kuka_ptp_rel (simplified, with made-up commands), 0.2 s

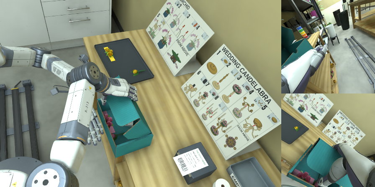R joints 100 12 -86 92 63 -77 67, 579 86 1003, 7 4 -100, 95 29 7, 96, tips 16 -9 123, 21 106 124, 4 106 125, -13 107 122, -28 105 102. L joints 34 43 -43 119 79 -62 -8, 428 57 820, -14 -30 -94, -44 87 -21, 30, tips 55 -104 74, 26 -143 97, 4 -153 102, -18 -145 97, -40 -124 84. Torso joints 594. Base. Camera 513 -462 1718, 17 61 -77, 98 -13 11

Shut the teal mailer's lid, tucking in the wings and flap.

L: PTP_REL {A1 0.58, A2 -0.26, A3 0.17, A4 -1.44, A5 0.90, A6 -0.27, A7 -1.16}
